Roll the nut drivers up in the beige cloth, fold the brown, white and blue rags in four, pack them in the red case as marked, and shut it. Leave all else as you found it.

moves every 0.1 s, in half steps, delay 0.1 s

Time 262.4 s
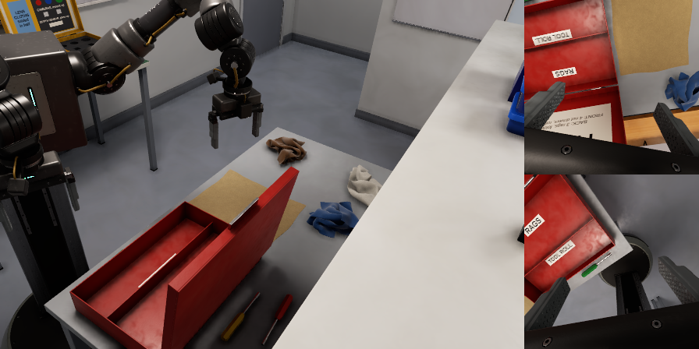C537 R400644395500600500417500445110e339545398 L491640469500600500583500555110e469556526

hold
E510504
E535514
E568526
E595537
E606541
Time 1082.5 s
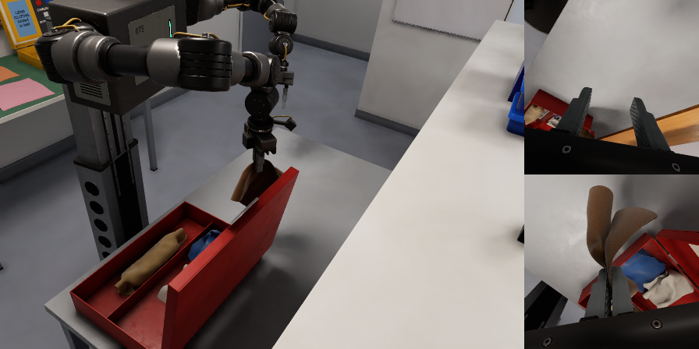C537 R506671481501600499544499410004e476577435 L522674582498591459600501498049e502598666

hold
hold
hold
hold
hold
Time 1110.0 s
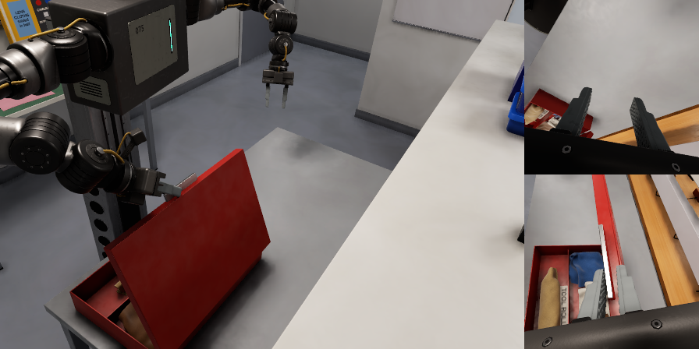C537 R461644419559563550579464451014e356593386 L522674582498591459600501498049e502598666

R458522525494496481500
R458524525494496481500e446498528
R460524524494498481500e446502528
R462526524493498483500
R462526524491500484500
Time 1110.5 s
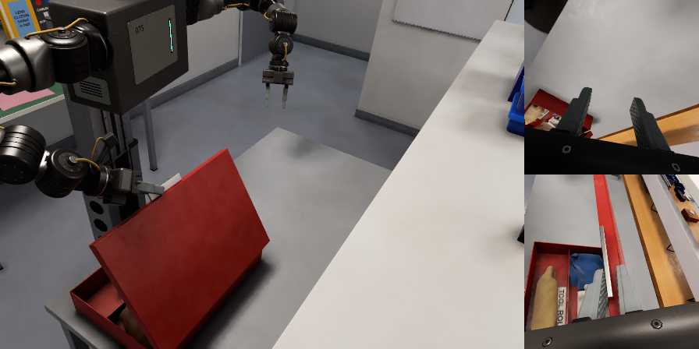C537 R449650426569554548573448455014e342592393 L522673582498591459600501498049e502598666

R462530524491500484500
R464530523491500484500
R464534523490500485500
R465534520490500485500
R465536520490500485500
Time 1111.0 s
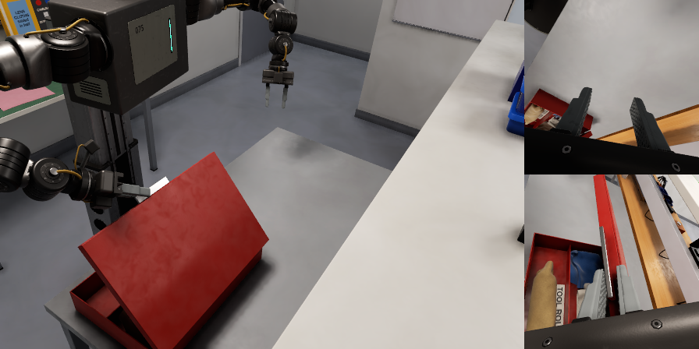C537 R441657432575549544565436459014e333591399 L522673582498591459600501498049e502598666

R467536520490500485500
R469538519490500485500
R471538518491500484500
R473540517491498484500e519508484
R474540517490500485500e561498454
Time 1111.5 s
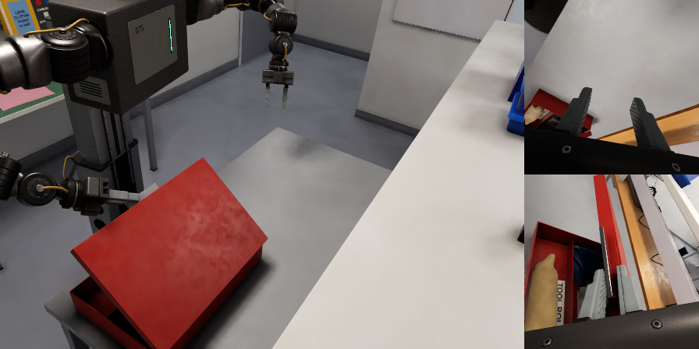C537 R432668437582541540554423466014e330593401 L522673582498591459600501498049e502598666

R476542516490500487500e601504430
R477542513490502487500e614526431
R481542512488504486500
R481544512488506486500
R482546514488508486500
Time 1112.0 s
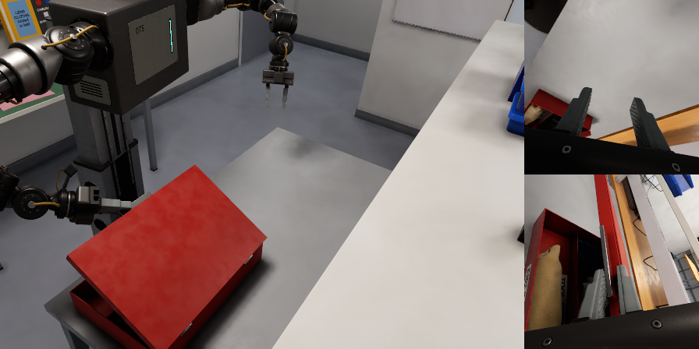C537 R425678441587534536544414474014e352598388 L522674582498591459600501498049e502598666

R482546514488508486500e559604498
R484546513488508486500e536604514
R485548510488508486500e520596522
R485548510488508486500e508594531
R488548509488508486500e497584536
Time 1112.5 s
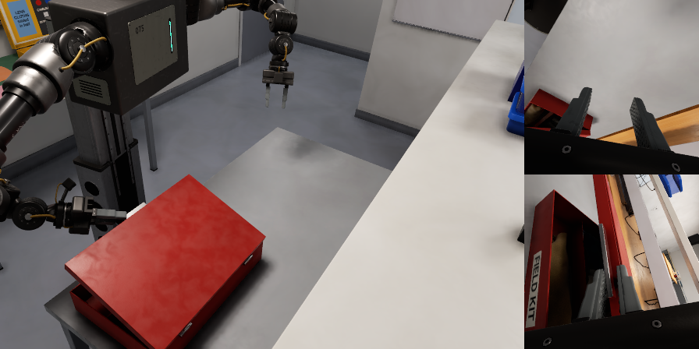C537 R420691444593527527532407481015e365623388 L522674582498591459600501498049e502598666

R492536507491504488500e494558528
hold
R500502500499502498500
hold
hold
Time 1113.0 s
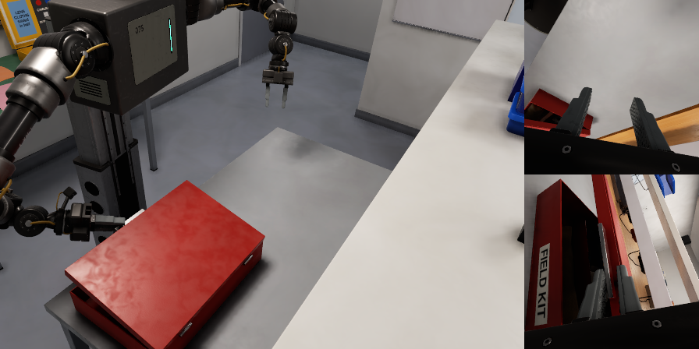C537 R419697445595522523525405485015e365635393 L522673582498591459600501498049e502598666

R498510501499500496500e491512510
R497522503494500491500e480524521
R495530504494502490500e474532527
R495532504494502490500e473534530
R495530504494502491500e476534531
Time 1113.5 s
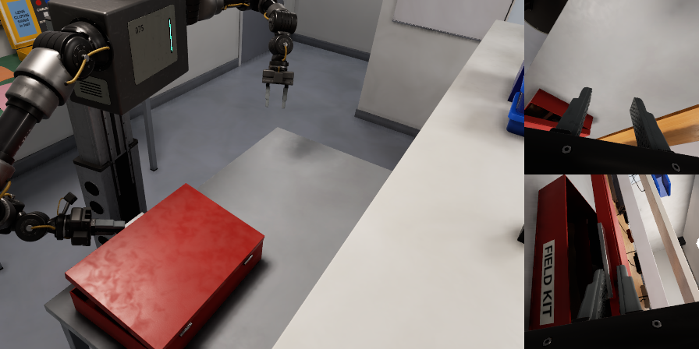C537 R418701446596517522520403487015e362639397 L522674582498591460600501498049e502598666

R497528503494502491500e477528529
R497526503494502491500e480528530
R497526503494502491500e480526530
R499524503495502493500e483524528
R498522501496502495500e484522526
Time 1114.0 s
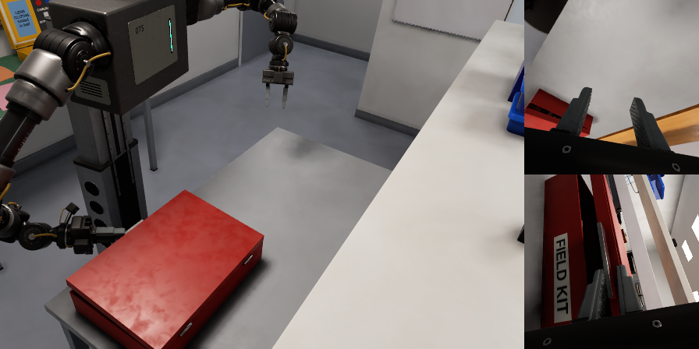C537 R417709447598511519512401492015e356647405 L522673582498591459600501498049e502598666

R498518501496502495500e487518522
R498516501496502495500e489516522
R498512501e490514519
R498510501499500496500e490510517
R499510503497500497500e491510514
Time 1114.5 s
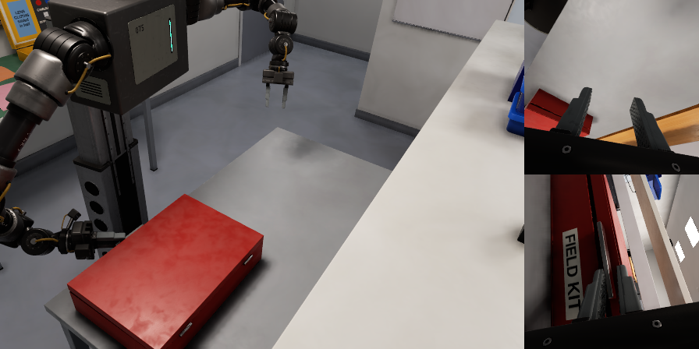C537 R417713447598507518508400495015e353652411 L522673582498591459600501498049e502598666

R501508502497502497500e490508513
R500506500e489506511
R500504500499500498500e491504510
R500504500
hold
